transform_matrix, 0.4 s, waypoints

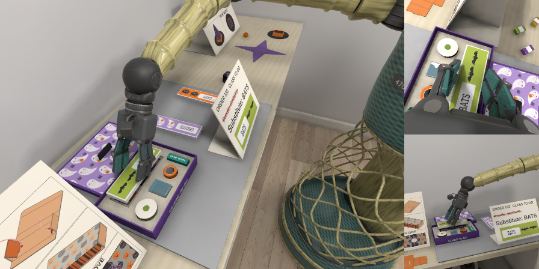R 905 69 85, 26 45 -85, 87 -49 0, 57. Base. Camera 760 438 561, -7 -70 -71, -99 12 -2
matrix: 0.421 0.870 0.256 0.905 0.744 -0.493 0.452 0.069 0.519 0.000 -0.855 0.085; gripper: 0.057
base: 0.000 0.000 0.000

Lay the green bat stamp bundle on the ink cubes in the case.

matrix: 0.413 0.874 0.255 0.903 0.747 -0.485 0.455 0.070 0.521 0.002 -0.853 0.072; gripper: 0.047
